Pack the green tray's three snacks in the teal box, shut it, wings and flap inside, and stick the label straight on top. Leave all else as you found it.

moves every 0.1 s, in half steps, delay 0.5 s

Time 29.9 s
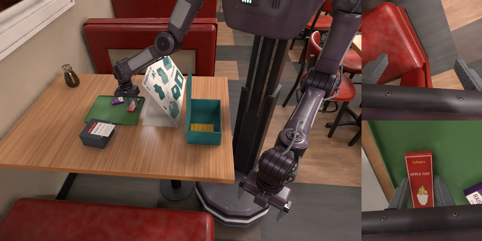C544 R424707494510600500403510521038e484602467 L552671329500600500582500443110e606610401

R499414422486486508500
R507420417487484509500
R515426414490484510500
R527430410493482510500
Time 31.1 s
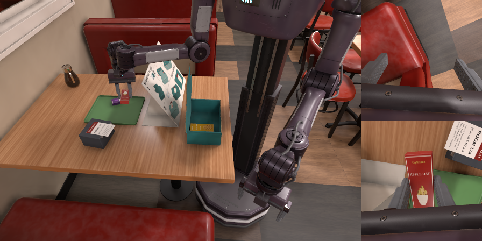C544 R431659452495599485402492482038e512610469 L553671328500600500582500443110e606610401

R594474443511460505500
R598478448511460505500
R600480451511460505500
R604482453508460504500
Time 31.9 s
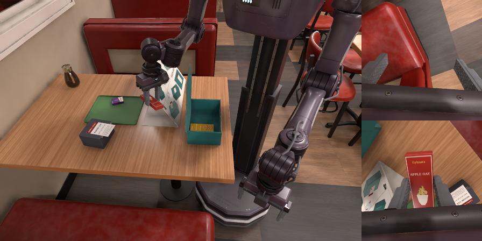C544 R468645425490599494428489431038e509605501 L553671328500600500582500443110e606610401

R610508476487478502500
R606522491478484501500
R600538510474490498500
R578554541480490497500
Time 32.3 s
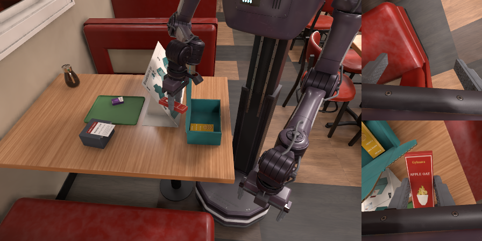C544 R493642414488599495454490412038e492600501 L553671328500600500582500443110e606610401

R550562567490486497500
R531566586506480498500e560470595
R517566593517474500500e569464591
R506566599522476497500e579460584
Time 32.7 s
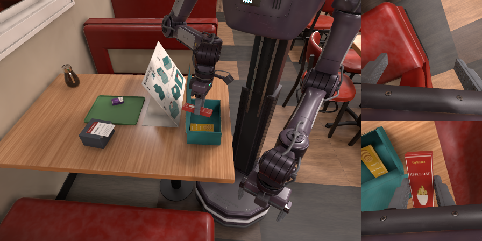C544 R513646411488598483465480409038e488599500 L553671328500600500582500443110e606610401

R500564600524480495500e571456572
R496562601522486497500
R491560602518492497500
R490560600512496496500
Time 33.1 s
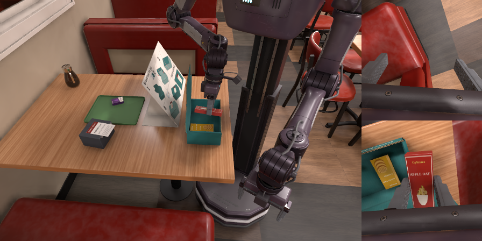C544 R523661428493598481479480404038e497591519 L553671329500600500582500443110e606610401

R491554592508498497500e521462529
R496532557e500480514
R498510518e498494504
R501500502501500502500
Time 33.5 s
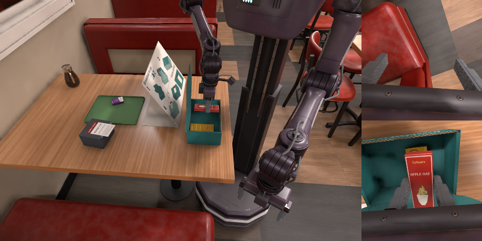C544 R522675450497600496489496401038e511582532 L553671328500600500582500443110e606610401

hold
hold
R501536502
R501574502
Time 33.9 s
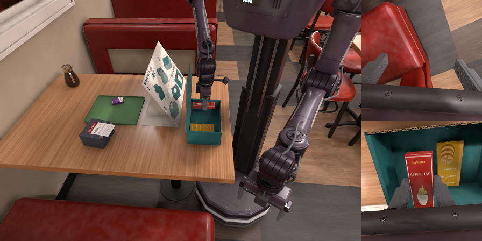C544 R521683463499600500490500400038e513576536 L553671329500600500582500443110e606610401

R502586499
R502580499
R502562499
R503544500500500500512
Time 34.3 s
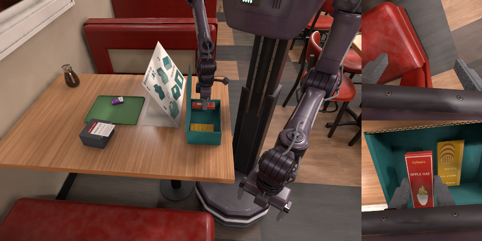C544 R521684463498600500490500400038e513576536 L553671328500600500582500443110e606610401

R501526502
R501510502
hold
hold
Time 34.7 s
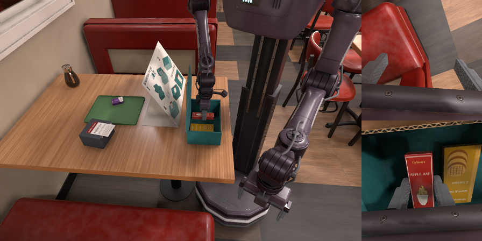C544 R521702463498600500490500400038e517585530 L553671328500600500582500443110e606610401

hold
hold
hold
hold
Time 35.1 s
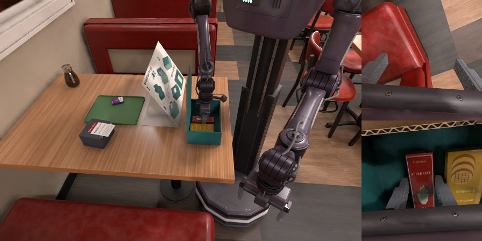C544 R521707462498600500490500400049e518589527 L553671328500600500582500443110e606610401

R501468502e489486515
R502436496e484472526
R509420474500498497500
R515414448501498494500
R516414430500498493500
R514420419501498492500
R509424415501498492500
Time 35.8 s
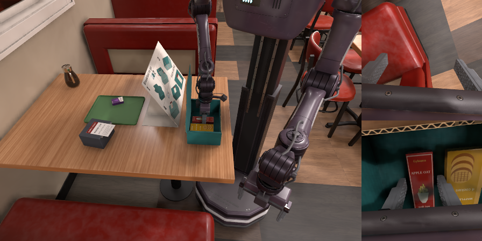C544 R521704462498600500490500400050e517587528 L553671328500600500582500443110e606610401

R503424414500498493500
R493426414499498496500
R483428417498496497500
R469430419499496498500
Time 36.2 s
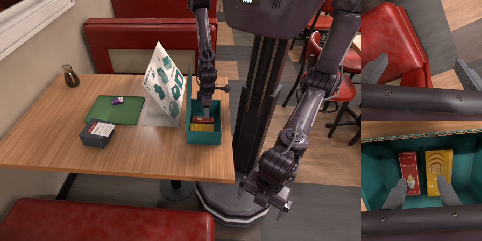C544 R523684451503600500492501400050e521587529 L552671328500600500582500443110e606610401

R457434422498496501500
R442440428498496504500
R426444440499496506503e504536416
R411452457499496508500e501530421
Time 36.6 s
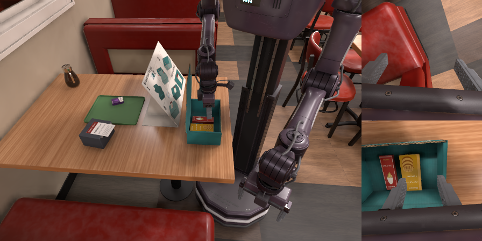C544 R523668431507600500493501400050e531596517 L553671328500600500582500443110e606610401

R400462473499498508500e490524431
R393474495500498507500e487518443
R390486514503498508500e487512453
R392498535505498507500e487508465
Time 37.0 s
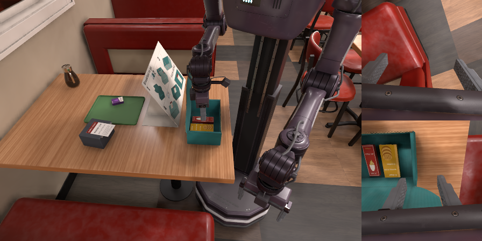C544 R514655416507600499496500400050e534603504 L553671328500600500582500443110e606610401

R396504547503498505500e486506473
R403510556502498503500
R407516563504498502503
R410520571507498503500
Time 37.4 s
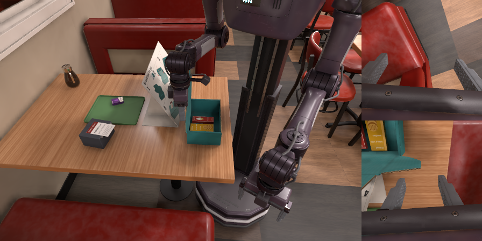C544 R489647410501600500499500400053e533608487 L553671328500600500582500443110e606610401

R414522576
R418524578504498502500
R421528578505498504500
R422528580505498504500
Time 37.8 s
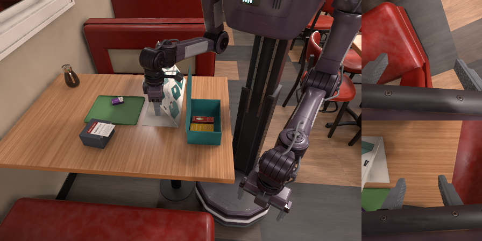C544 R467648421499600502501502400053e531609481 L553671328500600500582500443110e606610401

R424528583504496502500
R428530585504494502500
R430530584503494505500
R432532585502494506500
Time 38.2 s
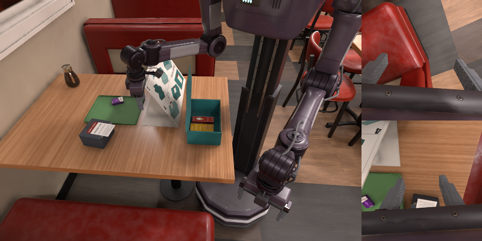C544 R451653434499600505502505400056e528610478 L553671328500600500582500443110e606610401

R435534588499492508500
R437534588497488510500
R443536589495486511500
R449538590492484513500
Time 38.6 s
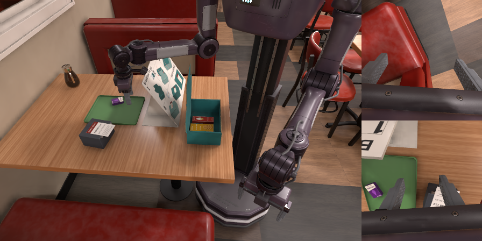C544 R434659452498600508505508400056e520611478 L553671328500600500582500443110e606610401

R453540592490482517500e467494523
R461542594488480518500
R469544595488480518500
R478546597492482516500
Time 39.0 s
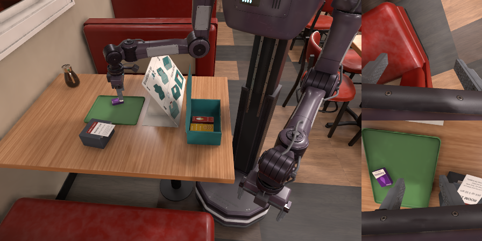C544 R419667471493599507511508401056e512610479 L552671329500600500582500443110e606610401

R486544591494486512500
R493526556497492507500
R499506520500498503500
hold
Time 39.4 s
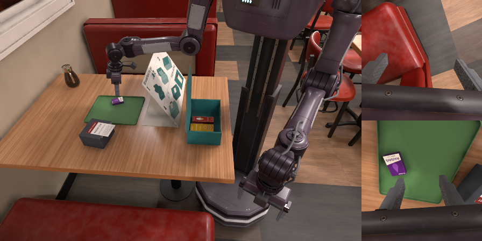C544 R408678493481598496526501403056e504608485 L552671329500600500582500443110e606610401

hold
hold
hold
R485532493500500503500
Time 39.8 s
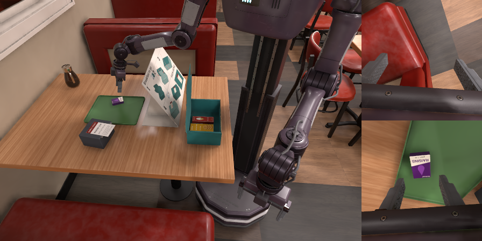C544 R404686508475596490534499406056e499606492 L552671329500600500582500443110e606610401

R471566486499500506500
R473576490
R485570496500500503500
R497556500
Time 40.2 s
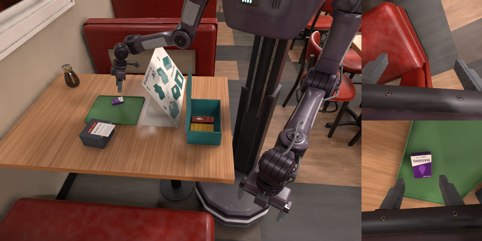C544 R404686508474596490534500406056e499606492 L552671328500600500582500443110e606610401

R503538500
R503518500
hold
hold
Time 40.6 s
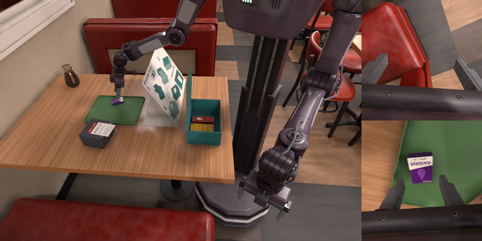C544 R399700506472595490534500406056e487601493 L552671329500600500582500443110e606610401

R504496499500500500494
hold
hold
hold
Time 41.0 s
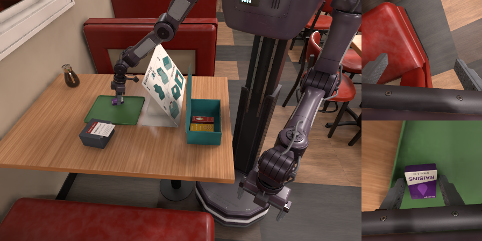C544 R399707506472595489534500406056e480597493 L552671329500600500582500443110e606610401

R503496500500500500494
hold
R503496500501500502494
hold
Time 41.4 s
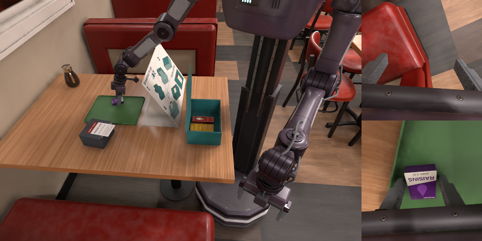C544 R399707506472595489534500406055e480597493 L552671329500600500582500443110e606610401

R503498500500500500494
hold
hold
hold
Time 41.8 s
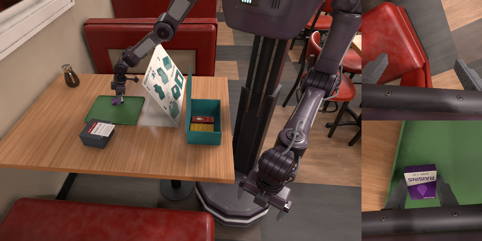C544 R399707506472595489534500406044e481597493 L552671329500600500582500443110e606610401

hold
hold
R504496499
hold
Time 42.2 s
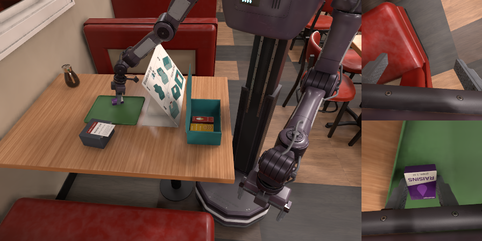C544 R399707506471595490534500406044e480597493 L552671329500600500582500443110e606610401

R504496499
hold
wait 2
R502470496
R505442489500502497500
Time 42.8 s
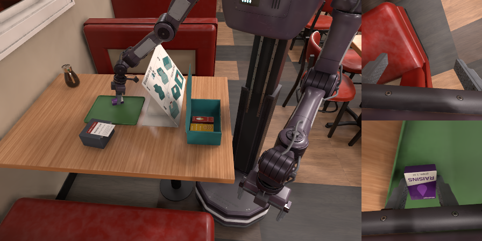C544 R399707506472595490534500406044e481597493 L552671329500600500582500443110e606610401

R513424476501502494500
R515416462501502492500
R521416443501504487500e541524461
R527422427501506484500
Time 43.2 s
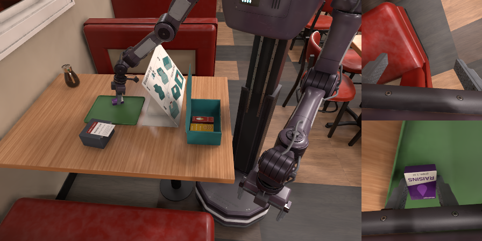C544 R398705506471595490534500406044e484599493 L552671329500600500582500443110e606610401

R532434414502506482500
R537442407502504482500
R543452406501504484500
R548458402501504484500
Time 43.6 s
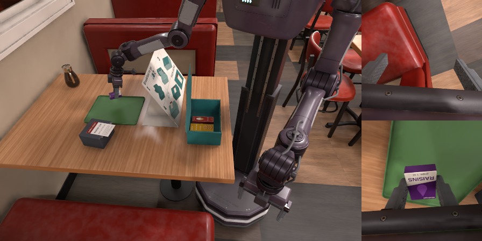C544 R401690500476597492532500405044e495604491 L553671329500600500582500443110e606610401

R553466401501504487500
R556470402500502490500
R561476403499500491500
R562480405498500494500
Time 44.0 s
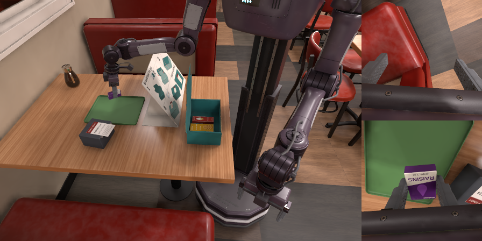C544 R408676481487599494528497404044e501608480 L552671328500600500582500443110e606610401

R566484409499500496500
R570486412
R574488414498502501500
R575490415498504501500
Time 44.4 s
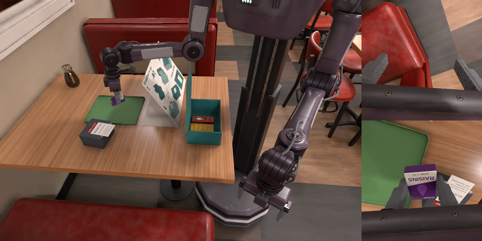C544 R419669459496600495526496403044e509610471 L552671328500600500582500443110e606610401

R576492417497504502500
R577496419498504504500
R579498422497504507500
R582498425497504507500
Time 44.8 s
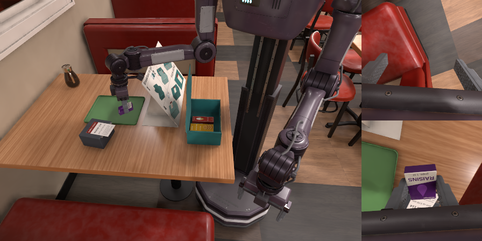C544 R433666439498600495525495403044e518611469 L552671328500600500582500443110e606610401

R584498428495504506500
R587500429495504506500
R589504432492502506500
R591504435490502507500
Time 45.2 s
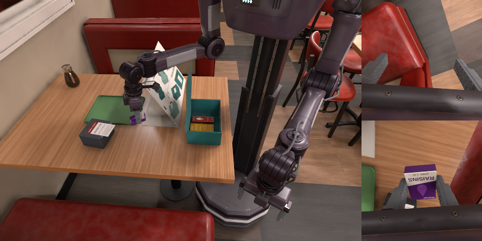C544 R450665421495600494522495403044e526611474 L553671328500600500582500443110e606610401

R598504441487504506500
R599506450486504505500
R604508463483504504500
R608510483480504502500e442486526
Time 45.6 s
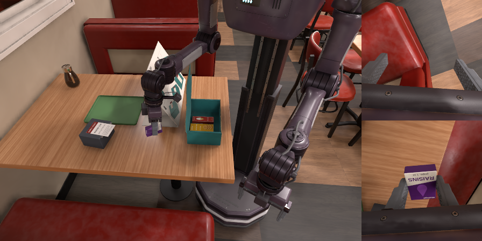C544 R469665405489599491519493402044e524610485 L553671328500600500582500443110e606610401

R604514515478506501500e444478539
R593516545480508497500e450474543
R573520576492512499500e451474537
R553522595501514502500
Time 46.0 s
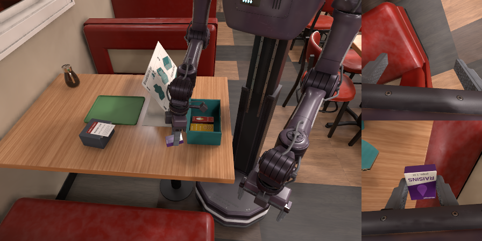C544 R490667392484597483517485402044e514609491 L553671328500600500582500443110e606610401

R535526605516516506500
R522530614529516509500
R510530618532516511500
R503530618530516511500
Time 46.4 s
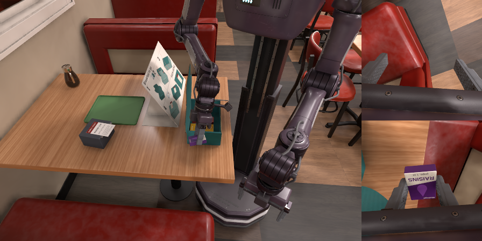C544 R511670398483594470511472405044e501604499 L553671328500600500582500443110e606610401

R499530616523514508500
R499528609516512506500
R501516568
R502504523
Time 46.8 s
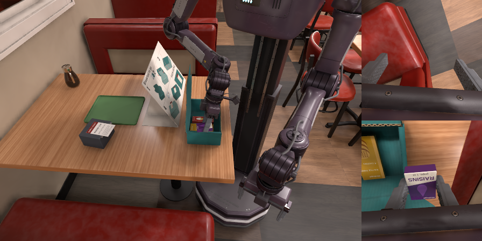C544 R518676421476596485500485401044e490600500 L553671328500600500582500443110e606610401

hold
hold
hold
hold
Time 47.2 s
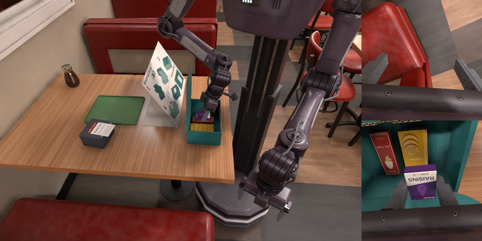C544 R518682445470595503491500400044e484597499 L553671328500600500582500443110e606610401

R500500503
R500502503
hold
hold
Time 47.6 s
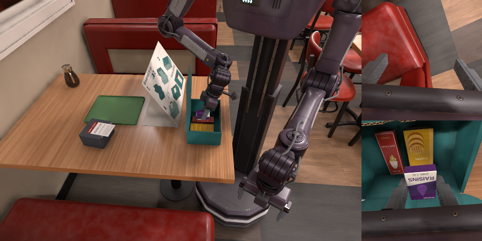C544 R518682446470595503491500400044e484597500 L553671328500600500582500443110e606610401

hold
R502530499e524504513
R502560499501502502500
R502568503
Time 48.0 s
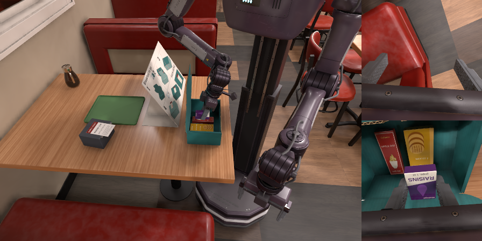C544 R518683446470595503491500400044e484597501 L553671329500600500582500443110e606610401

R502562503
R501550502
R501536502499500498512
R501520502
R502508499
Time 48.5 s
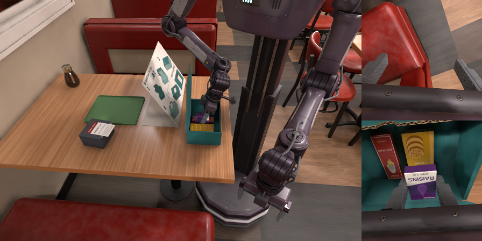C544 R517690445469595504490501400044e490598503 L552671328500600500582500443110e606610401

hold
hold
hold
hold
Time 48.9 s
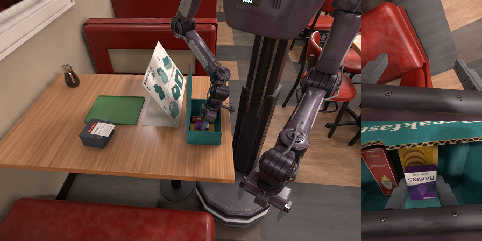C544 R517702446470595504490501401044e499600505 L553671328500600500582500443110e606610401

hold
R501466502 L503492493500526500491
R501434502500496500497 L505486482500552500481
R502432499502474499500 L505484477500562500500
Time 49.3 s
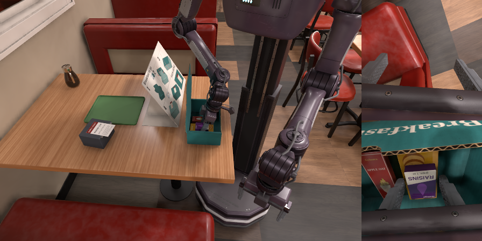C544 R518702445470595503490500401056e499601505 L553671328500600500582500443110e606610401

R502444499506452498500e433478481 L505486479500562500477
R505450497509444499500e434478476 L505484479500562500500
R508452494510442497500e443476479 L505484479500562500491
R510452493509442496494e451476483 L505484479500562500500
R510456493508446497500e459478487 L506486481500560500490
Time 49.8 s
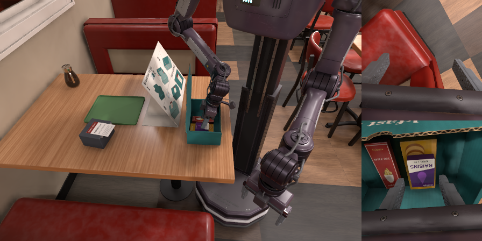C544 R518693445470596502494500400056e495599506 L553669326500600500565500424097e605610400

R508472497506466498497e475486493 L505484479500560500500
L505484479500562500491
L507484478500562500500
L505484479501560502491
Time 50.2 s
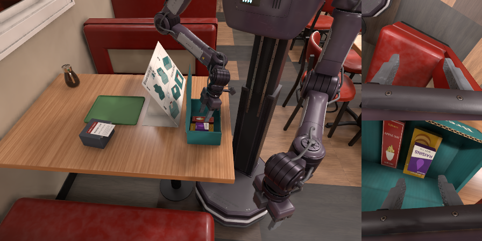C544 R518682444473596496536506407047e481594501 L554666321500600500523500403073e603609396

L505486479501560502500
L505486482500556500500
L505490489500536500500
hold
